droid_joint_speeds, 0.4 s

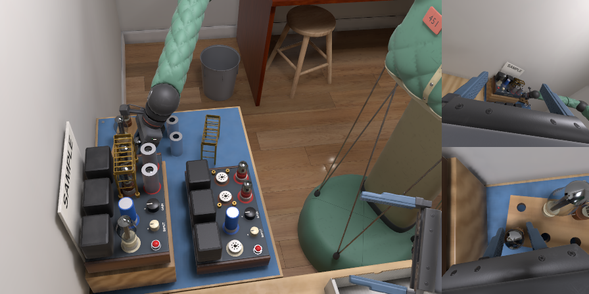R joints 81 44 -107 91 -126 54 -108, 903 -286 60, 45 -7 -89, -15 -99 0, 46. L joints -32 99 29 123 6 5 -68, 736 369 518, 74 -66 -12, -58 -71 40, 110. Torso joints 783. Base. Camera 1064 509 1061, -31 -54 -78, -89 45 4

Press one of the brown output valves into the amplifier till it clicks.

[0.00, -0.01, 0.00, -0.01, 0.01, 0.00, -0.01, 0.84, -0.01, 0.00, 0.01, 0.00, 0.00, 0.00, 0.00, 0.00, 0.000, 0.000, 0.000, 0.000]
